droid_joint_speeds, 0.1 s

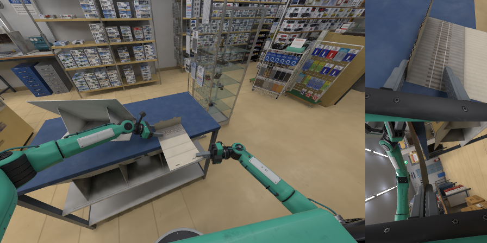R joints 6 40 -21 103 -55 61 -166, 482 -155 834, 8 99 -6, -17 -4 -98, 1. L joints 71 36 -91 85 111 -27 137, 694 45 836, 29 -77 -57, -94 -35 0, 61. Torso joints 594. Camera 137 -14 1393, 74 -12 -66, -16 -99 0

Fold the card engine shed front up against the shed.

[-0.01, -0.01, 0.01, -0.01, 0.02, 0.00, 0.00, 0.86, 0.00, 0.00, 0.00, 0.00, 0.00, 0.00, 0.00, 0.46, 0.000]
